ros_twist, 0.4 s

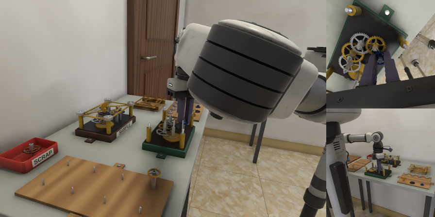R 563 -62 66, 0 0 -100, -71 -71 0, 15. Base. Camera 470 513 294, 25 -91 -33, -96 -29 6

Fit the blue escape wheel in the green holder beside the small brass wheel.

twist: {linear: {x: 0.000, y: 0.002, z: 0.034}, angular: {x: 0.00, y: 0.00, z: 0.00}}
gripper: {position: 0.015}
cmd_vel: {linear: {x: 0.000, y: 0.000}, angular: {z: 0.000}}
